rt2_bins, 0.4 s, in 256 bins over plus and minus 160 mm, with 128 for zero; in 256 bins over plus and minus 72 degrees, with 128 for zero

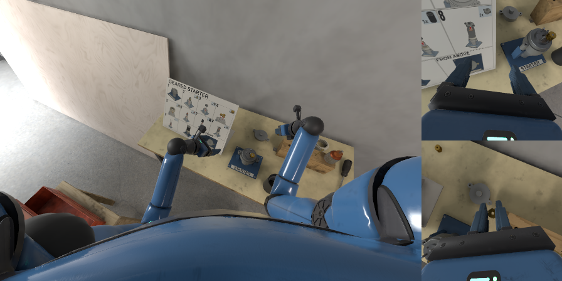R 513 -395 142, 50 3 -86, 6 -100 0, 19. L 464 -40 131, 38 -63 -67, -86 -52 0, 80. Base. Camera 98 -5 790, 51 -4 -86, -7 -100 0

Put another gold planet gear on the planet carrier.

0 98 191 142 128 127 146 254 128 128 128 128 128 128 37 128 128 128
